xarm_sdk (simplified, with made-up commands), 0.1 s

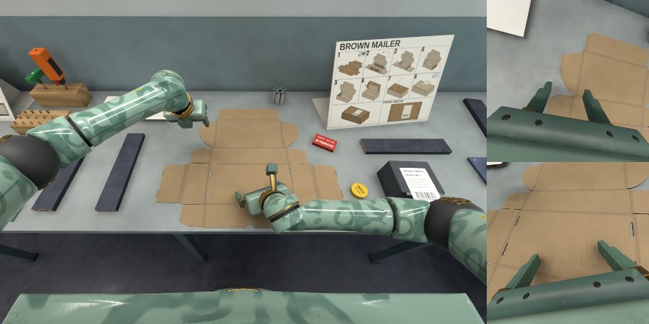R 425 -40 23, 65 23 -72, 34 -94 0, 110. L 624 155 109, 41 -9 -91, -3 -100 8, 60. Base. Head 0 55. Camera 126 0 600, 57 0 -82, 0 -100 0
right.set_servo_cartesian([424.8, -40.5, 23.0, 179.8, -43.7, 19.8])
right.set_gripper_position(850)
left.set_servo_cartesian([623.6, 154.8, 109.3, 174.8, -24.5, 0.4])
left.set_gripper_position(461)
base.move(0.0, 0.0, 0.0)
head.move(-0.1, 55.1)

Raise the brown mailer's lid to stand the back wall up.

right.set_servo_cartesian([424.3, -40.5, 15.5, 179.8, -43.7, 19.8])
left.set_servo_cartesian([623.6, 154.7, 109.3, 174.8, -24.5, 0.4])
